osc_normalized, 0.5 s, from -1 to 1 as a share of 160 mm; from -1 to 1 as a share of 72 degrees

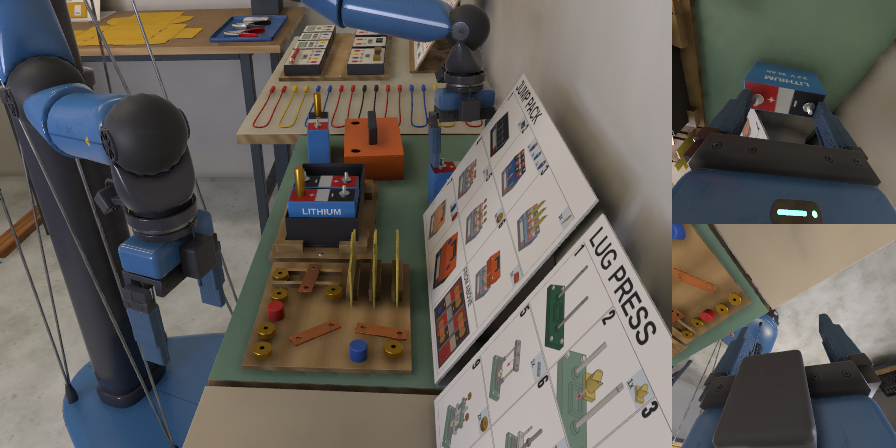R 511 -425 133, 0 0 -100, 0 -100 0, 94. L 665 178 98, 5 -8 -100, 87 49 0, 88. Base. Camera 904 -835 570, -38 77 -51, 91 42 -4

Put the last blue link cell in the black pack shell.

[0.000, 0.000, 0.000, 0.000, 0.000, 0.000, -1.00, -0.007, -0.005, 0.065, 0.000, 0.000, 0.000, -0.39, 0.000, 0.000, 0.000]
